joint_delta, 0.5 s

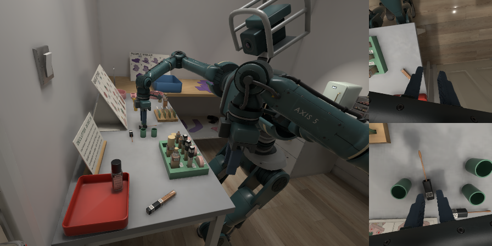R joints 108 58 -122 104 95 -72 32, 445 -304 855, -1 0 -100, -18 98 0, 23. L joints 103 81 -76 127 109 -110 29, 310 330 1034, 0 0 -100, 35 94 0, 28. Torso joints 337. Base. Camera 551 634 1305, -31 -85 -43, -95 29 11

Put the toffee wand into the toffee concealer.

R490501497496491511502500 B500500500
